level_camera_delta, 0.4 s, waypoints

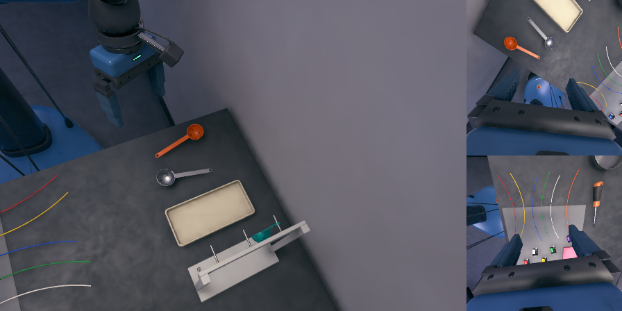R -369 436 44, 18 98 -3, 57 -13 -81, 94. L -103 503 335, 8 97 -22, -60 -13 -79, 94. Base. Camera 682, 13 89 43, 99 -15 0

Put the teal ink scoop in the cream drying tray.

R500500501500500500500 L500500501500500500500 B533509500
